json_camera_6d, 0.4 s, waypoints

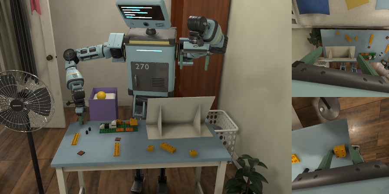R -455 173 1729, 0 93 37, -8 -37 93, 52. L 236 -148 1205, 0 93 38, -99 -6 14, 110. Base. Camera 828, 0 -93 -38
{"right": {"position": [-0.455, 0.173, 1.729], "rotation": [-0.997, 0.027, -0.071, -0.076, -0.372, 0.925], "gripper": 0.052}, "left": {"position": [0.236, -0.148, 1.205], "rotation": [-0.156, 0.371, -0.915, -0.988, -0.061, 0.144], "gripper": 0.110}, "base": [0.000, 0.000, 0.000]}

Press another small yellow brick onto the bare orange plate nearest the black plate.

{"right": {"position": [-0.456, 0.173, 1.729], "rotation": [-0.997, 0.027, -0.070, -0.075, -0.372, 0.925], "gripper": 0.000}, "left": {"position": [0.236, -0.148, 1.205], "rotation": [-0.156, 0.371, -0.915, -0.988, -0.061, 0.144], "gripper": 0.110}, "base": [0.000, 0.000, 0.000]}
